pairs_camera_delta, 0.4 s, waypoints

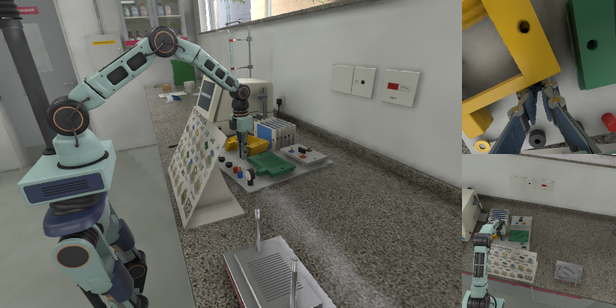R 54 1 1143, 7 91 41, 47 33 -82, 9. Base. Camera 498, -7 -91 -41

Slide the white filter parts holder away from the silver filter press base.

position x=+0 y=+1 z=-2 rotation rx=-0.1 ry=-0.4 rz=+0.5 grip=+10 | base forward=+0 left=+0 turn_left=+0.0
